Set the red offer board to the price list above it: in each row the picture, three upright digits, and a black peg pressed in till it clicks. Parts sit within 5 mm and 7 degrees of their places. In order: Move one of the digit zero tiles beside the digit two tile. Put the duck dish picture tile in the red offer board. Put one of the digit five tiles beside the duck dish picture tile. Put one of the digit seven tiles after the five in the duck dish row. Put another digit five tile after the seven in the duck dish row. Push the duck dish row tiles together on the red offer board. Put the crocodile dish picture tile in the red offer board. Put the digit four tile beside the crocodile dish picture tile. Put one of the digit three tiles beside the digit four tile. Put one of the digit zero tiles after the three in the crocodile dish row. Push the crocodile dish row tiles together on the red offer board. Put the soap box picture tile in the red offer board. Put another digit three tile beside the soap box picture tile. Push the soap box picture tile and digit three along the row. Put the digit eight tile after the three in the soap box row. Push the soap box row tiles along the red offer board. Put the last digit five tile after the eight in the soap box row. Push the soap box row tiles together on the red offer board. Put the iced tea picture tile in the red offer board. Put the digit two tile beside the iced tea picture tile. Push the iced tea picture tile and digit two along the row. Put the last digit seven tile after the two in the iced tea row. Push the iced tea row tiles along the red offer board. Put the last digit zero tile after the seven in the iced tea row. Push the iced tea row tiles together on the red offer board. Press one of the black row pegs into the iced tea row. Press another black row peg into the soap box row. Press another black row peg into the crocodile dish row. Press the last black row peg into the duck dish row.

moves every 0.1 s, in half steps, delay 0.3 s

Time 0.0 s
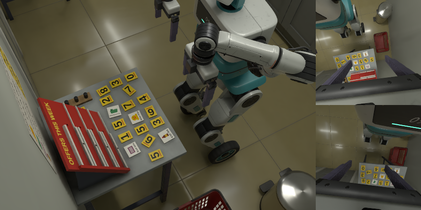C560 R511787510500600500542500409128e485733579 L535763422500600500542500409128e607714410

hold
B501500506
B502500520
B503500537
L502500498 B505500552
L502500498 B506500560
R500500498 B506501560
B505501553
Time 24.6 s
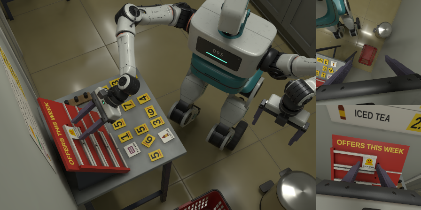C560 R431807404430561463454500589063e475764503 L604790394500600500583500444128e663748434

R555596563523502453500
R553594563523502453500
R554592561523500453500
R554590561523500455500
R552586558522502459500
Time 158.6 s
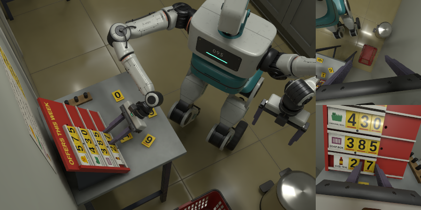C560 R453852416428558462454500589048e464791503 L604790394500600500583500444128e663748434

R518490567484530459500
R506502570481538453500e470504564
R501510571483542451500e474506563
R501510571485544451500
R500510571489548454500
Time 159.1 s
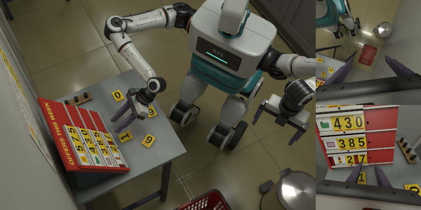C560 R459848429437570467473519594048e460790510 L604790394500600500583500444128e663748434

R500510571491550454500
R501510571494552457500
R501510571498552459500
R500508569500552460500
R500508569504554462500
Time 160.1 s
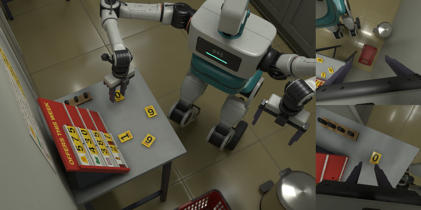C560 R459853469492600496580509560048e452796545 L604790394500600500583500444128e663748434

hold
hold
hold
hold
hold
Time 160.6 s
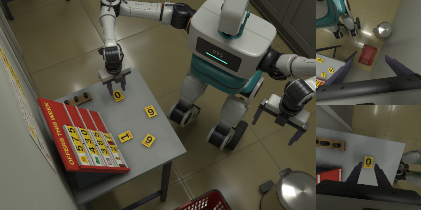C560 R459854474500600500588500548048e452797548 L604790394500600500583500444128e663748434

hold
R500514500
R500530498
R500540500500498502500
R500540500
R500534500
R500524500
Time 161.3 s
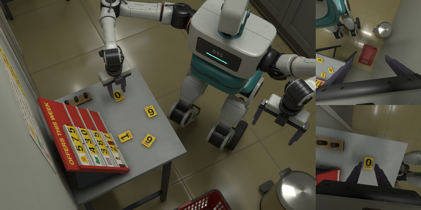C560 R459858474500600500587500549048e452798548 L604790394500600500583500444128e663748434

R500512500
R500504500
hold
R500502500500500500460
R500502500500500500460
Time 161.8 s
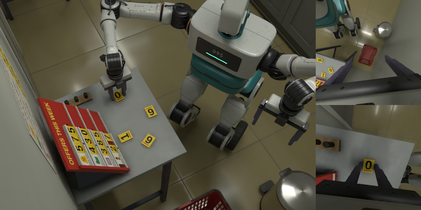C560 R459865474499600499587501549048e452800549 L604790394500600500583500444128e663748434

R500502500500500500460
hold
hold
R498500500500500500490
R498500498500500500490
R500500498500500500490
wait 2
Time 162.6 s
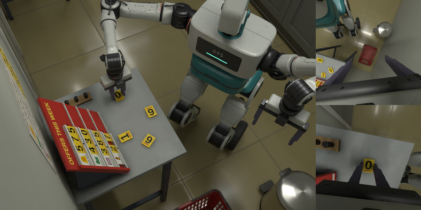C560 R459865474500600500587500549039e452800549 L604790394500600500583500444128e663748434

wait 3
R500484500
R499466496497496504500
R495454479494478513500
R490454462492460523500
R487468452491452531500
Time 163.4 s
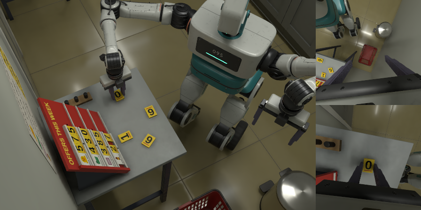C560 R459861473499600499586502550039e452800549 L604790394500600500583500444128e663748434

R485484449493448535500e500486476
R488490448497446536500e500486472
R488492448498448538500
R486492445502448541500
R486490445504450541500
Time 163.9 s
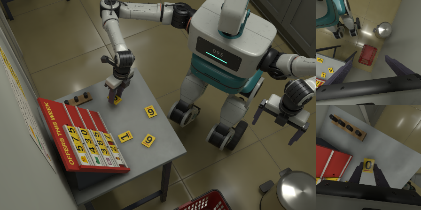C560 R456853461474596487552525582039e452795541 L604790394500600500583500444128e663747434

R486490447508452542500
R487490450510454544500
R488490448512456544500
R488490448515458547500e511484455
R486490447517462547500
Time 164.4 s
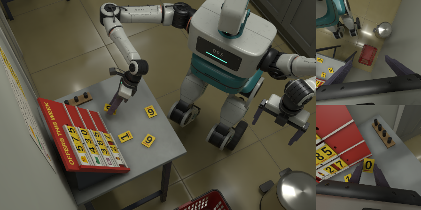C560 R453851448450583475503531595039e452795533 L604790394500600500583500444128e663748434

R487490452518466545500
R490494462515474537500
R494496475510482526500
R498498488506492513500
hold
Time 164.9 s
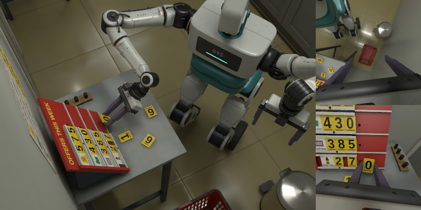C560 R449849434430562464459507591039e456792521 L604790394500600500583500444128e663748434

hold
hold
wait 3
R489508494
R479516489500498498500
R479522491
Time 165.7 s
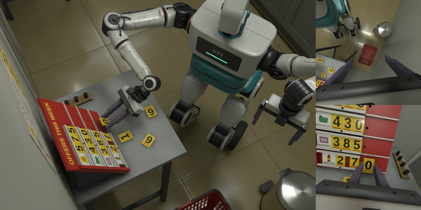C560 R449848432427557462454500589039e457792517 L604790394500600500583500444128e663748434

R485520494
R492512497
R496504497500500500510
R500500500500500500509
hold
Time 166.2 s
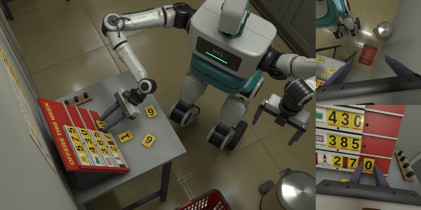C560 R444853429428558462453500589039e456794517 L604790394500600500583500444128e663748434

hold
R500498498
R505498493494492497500
R513496484489484494500
R520498473489482494500
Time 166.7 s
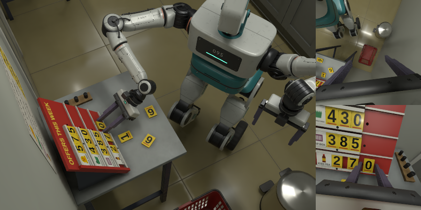C560 R444853429428558462453500588049e456794517 L604790394500600500583500444128e663748434

R526498459491482495500e500500500
R527500455492490497500e508498477
R522498459
R519500468
R511500477
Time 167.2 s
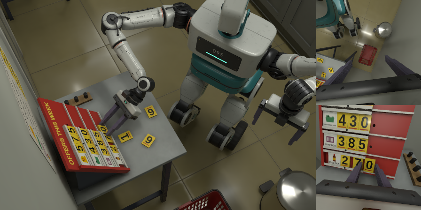C560 R448852423436557449443509582048e455795520 L604790394500600500583500444128e663748434

R506500489
R503500496500498500500
hold
hold
hold
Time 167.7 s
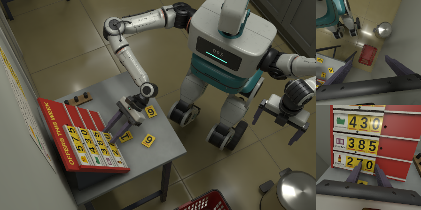C560 R452852416436556448443510581048e458795513 L604790394500600500583500444128e663748434

R515488506
R528476518500500498500
R517470547506500489500
R490474577513502480482
R468480592518504474500e480474594
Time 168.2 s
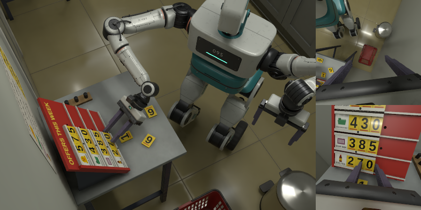C560 R455850418437557448442510581048e458794514 L604790394500600500583500444128e663748434

R457484597521506471500
R453486600523506469500
R451488600523504469500
R449490598523504469500
R451490596523504471500
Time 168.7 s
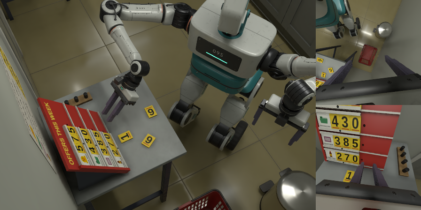C560 R449845439449575458447510584030e453789533 L604790394500600500583500444128e663748434

R452490590523502471500
R454492578523502471500
R457498556525504469500e501488492
R460504536525502471500
R461516516525500471500
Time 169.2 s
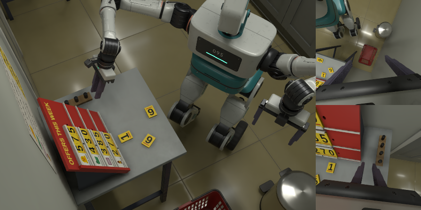C560 R434842467475595479452507587030e453791554 L604790394500600500583500444128e663748434

R463530505522502473500
R472538498515502484500
R480540497507500495500
R490526497
hold
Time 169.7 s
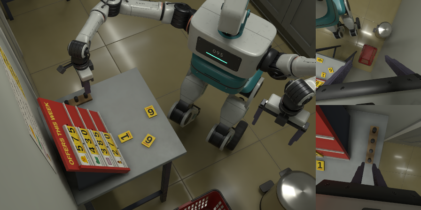C560 R425847471500600499454501589030e453789541 L604790394500600500583500444128e663748434

hold
hold
hold
hold
hold
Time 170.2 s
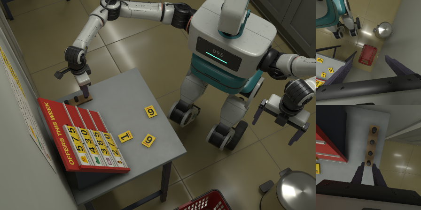C560 R424851471500600500453500588030e453791540 L604790394500600500583500444128e663748434

R498516502
R498532502
R500538500
R500534500
R500520500
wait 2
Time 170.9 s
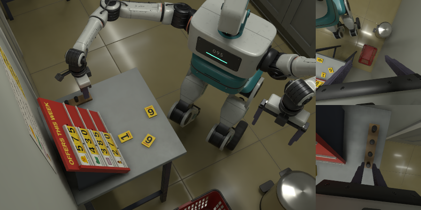C560 R423857471500600500453500588030e452793540 L604790394500600500583500444128e663748434

R500500500500500500470
hold
hold
hold
hold
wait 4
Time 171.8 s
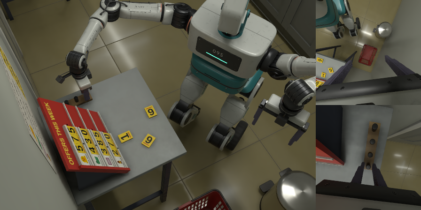C560 R423859471500600500453500589017e452794540 L604790394500600500583500444128e663748434

hold
R500480500
R502458500
R512440500495500507500
R522434501491500517500
R534450501488500525500
R543472496486502528500
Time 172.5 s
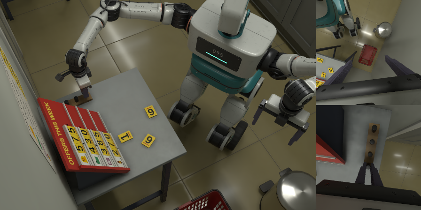C560 R423854471500600499453500588016e452792540 L604790394500600500583500444128e663748434

R545488481483500530500
R546494464483500532500e502492512
R546498448483500532500
R546502434483500532500
R547504426483500530500
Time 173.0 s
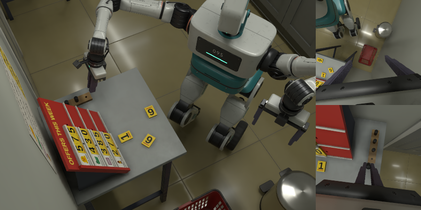C560 R434843468473595486454500589016e453789552 L604790394500600500583500444128e663748434

R548504422483500532500
R548504422483498534500
R546504420483498534500e515488403
R546502420481500532500
R542502423481500530500
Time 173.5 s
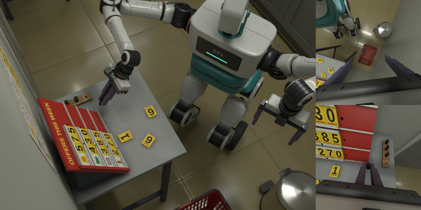C560 R447843449446579472454500589016e454787534 L604790394500600500583500444128e663747434

R523510439489500521500
R504514458494500511500
R495510479
R497504493
hold
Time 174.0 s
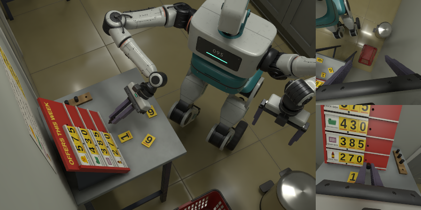C560 R457845431428559463454500589016e459787513 L604790394500600500583500444128e663747434

hold
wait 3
R500500500500500502500
hold
hold
hold
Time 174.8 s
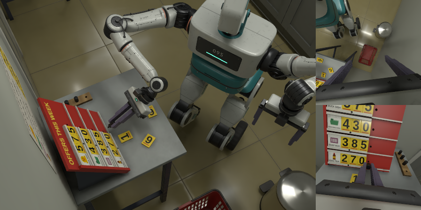C560 R456846428428557462454501589016e460788511 L604790394500600500583500444128e663747434

R489508494
R477516489
R475520488
R477518489
R481514489
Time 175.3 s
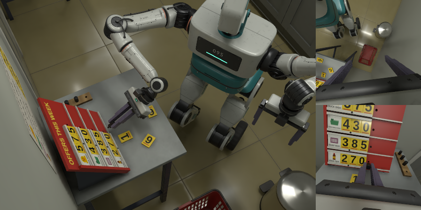C560 R454847427427557462454500589016e460789511 L604790394500600500583500444128e663747434

R485512492
R485510492
R485512492
R487510494e500498502
R489508494
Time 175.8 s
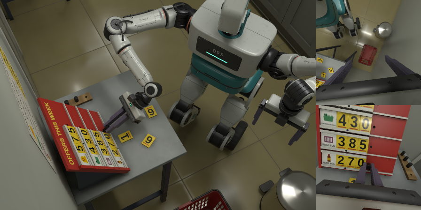C560 R450851425427557462454500589016e459792511 L604790395500600500583500444128e663747434

hold
hold
R496502497
R498500500500500500514
R500500500
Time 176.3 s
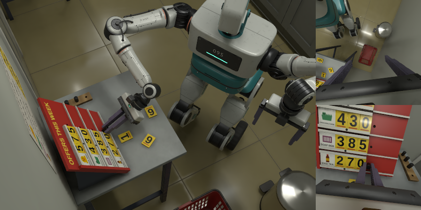C560 R449852425427557462454500589016e459791511 L604790395500600500583500444128e663748434

hold
hold
R502498500
R515488506
R526476518500500498500
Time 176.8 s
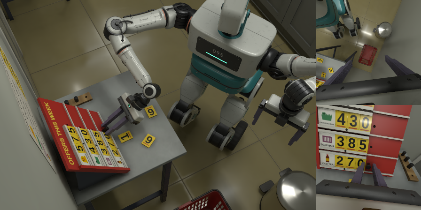C560 R449852424427557462454500589030e459791511 L604790394500600500583500444128e663748434

R516470543506500489500
R494470566511500479500
R472474581514500472500
R457480583517500468500e478486608
R453484582519500466500
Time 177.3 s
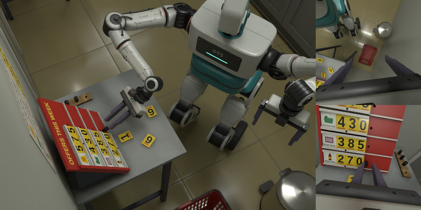C560 R451846433432564464454500589030e457787519 L604790394500600500583500444128e663748434

R453484582519500464500
R451484582517500466500
R450486579517502466500
R449490569519502466500
R448494553519500468500
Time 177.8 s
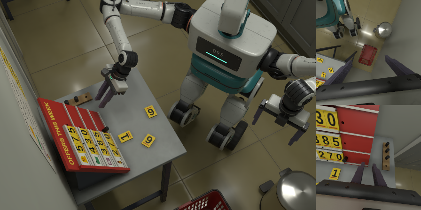C560 R440841454454585475453500588030e453786541 L604790394500600500583500444128e663748434

R443502532517500468500
R437512515517500468500
R437526499516500472500
R441534489514500476500
R453540487511500483500
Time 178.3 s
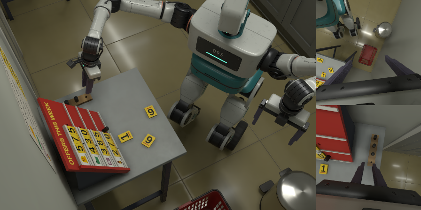C560 R424840468486599492454501589030e453788545 L604790394500600500583500444128e663748434

R471542490
R484532496502500500500
R492514499
hold
hold
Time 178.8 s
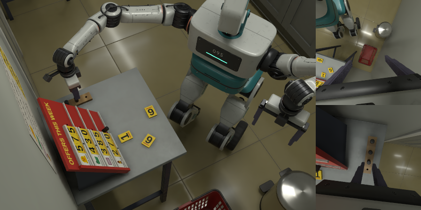C560 R414850466501600500453501588030e454790529 L604790394500600500583500444128e663748434

hold
hold
hold
R500518500
R500534500
R500538500500502500500
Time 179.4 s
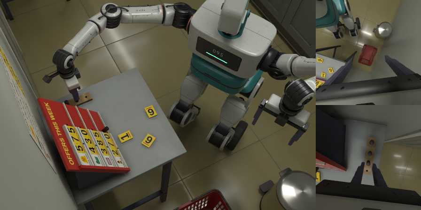C560 R413850466500600500453500588030e454791529 L604790394500600500583500444128e663748434

R500532500e499506506
R500520500
hold
hold
R500500500500500500470
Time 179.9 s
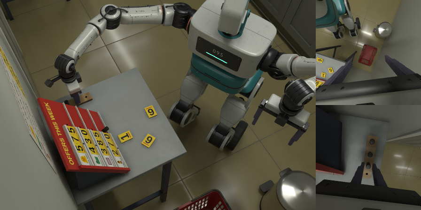C560 R413858466500600500454500589030e453793529 L604790394500600500583500444128e663748434

hold
hold
hold
hold
hold
R500478500
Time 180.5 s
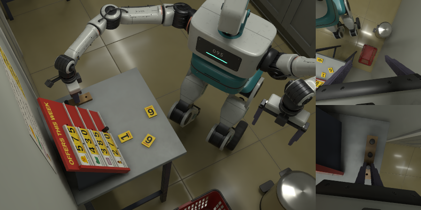C560 R413859466500600500454500589016e453793529 L604790394500600500583500444128e663748434

R502456500500500502500
R516436504497500506500
R531430509494500513500
R549444513491500519500
R562466515489500523500
R564476504486500526500
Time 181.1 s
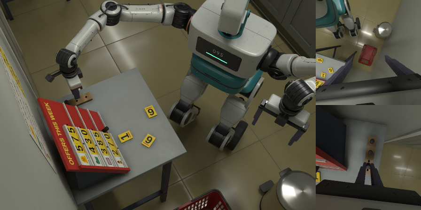C560 R417846466494600497454500589016e453788535 L604790394500600500583500444128e663748434

R561478483483500530500
R555478458483500532500
R548480438483498532500e503480480
R540480425483498532500e503478456
R535480416483500532500e503482438
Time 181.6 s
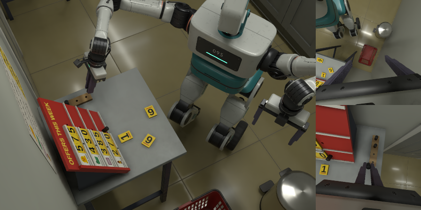C560 R433838464467593483454500589016e453787549 L604790394500600500583500444128e663748434

R533482412483500534500e507480426
R533482412483500534500e512482421
R533480412481500534500e519484414
R533482412481498534500
R523488425486498526500
